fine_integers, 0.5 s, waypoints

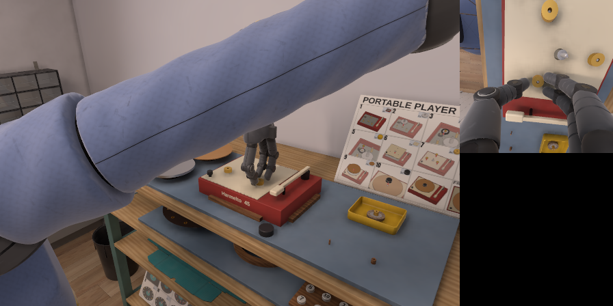R 695 -184 95, 0 1 -100, 100 7 0, 25, tips 0 -24 176, 15 23 178, -15 23 178. Base. Camera 29 -657 506, 69 61 -39, 65 -76 -3
69483,-18372,9493,-21367,-22969,-42,2488,0,-2433,17641,1517,2264,17779,-1517,2347,17817,0,0,0

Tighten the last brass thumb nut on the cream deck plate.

69485,-17141,12534,-14609,-27722,-55,2554,0,-2454,17646,1517,2310,17794,-1517,2343,17811,1,-1,-2
